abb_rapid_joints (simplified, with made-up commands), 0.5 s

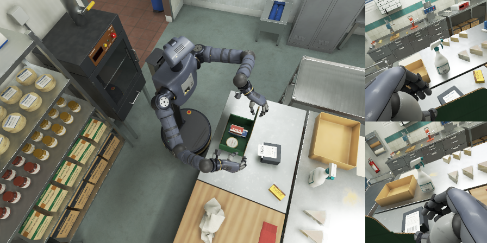R joints 48 30 4 87 70 -85 38, 635 -267 287, 8 86 -51, 100 -9 0, 30, tips 15 24 125, 21 69 125, 4 69 125, -12 70 122, -28 72 109. L joints 99 16 -68 92 51 -92 83, 607 -23 363, 25 -27 -93, -96 -19 -21, 24, tips 15 -27 125, 21 -66 125, 4 -66 125, -12 -68 122, -28 -69 109. Torso joints 692. Base. Camera 677 -675 1483, -32 32 -89, 83 55 -11
T_ROB_R: MoveAbsJ [48.4,30.1,4.4,86.8,69.8,-85.5,38.2], v10, fine, tool0;
T_ROB_R: g_MoveTo 29.9;
T_ROB_R: Set_thumb [15.4,24.3,124.7];
T_ROB_R: Set_index [21.1,69.2,125.0];
T_ROB_R: Set_middle [4.2,69.2,125.2];
T_ROB_R: Set_ring [-12.1,70.2,121.8];
T_ROB_R: Set_little [-27.9,72.5,109.2];
T_ROB_L: MoveAbsJ [98.6,15.9,-67.6,92.1,51.4,-92.2,83.3], v10, fine, tool0;
T_ROB_L: g_MoveTo 24.1;
T_ROB_L: Set_thumb [15.0,-27.2,124.6];
T_ROB_L: Set_index [21.1,-66.0,125.1];
T_ROB_L: Set_middle [4.2,-66.5,125.0];
T_ROB_L: Set_ring [-12.1,-67.5,121.7];
T_ROB_L: Set_little [-27.9,-69.4,109.4];
Set_torso [692.2];
Set_base [0.0,0.0,0.0];

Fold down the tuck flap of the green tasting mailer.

T_ROB_R: MoveAbsJ [48.9,29.2,4.6,72.5,74.8,-84.5,22.7], v150, fine, tool0;
T_ROB_R: g_MoveTo 30.6;
T_ROB_R: Set_thumb [15.4,23.9,124.8];
T_ROB_R: Set_index [21.1,69.8,125.6];
T_ROB_R: Set_middle [4.2,68.6,124.8];
T_ROB_R: Set_ring [-12.1,70.1,121.8];
T_ROB_R: Set_little [-27.8,73.1,109.2];
T_ROB_L: g_MoveTo 24.4;
T_ROB_L: Set_thumb [15.1,-26.8,124.6];
T_ROB_L: Set_index [21.1,-66.2,125.1];
T_ROB_L: Set_middle [4.2,-67.1,125.0];
T_ROB_L: Set_ring [-12.2,-68.3,121.8];
T_ROB_L: Set_little [-27.9,-69.2,109.4];
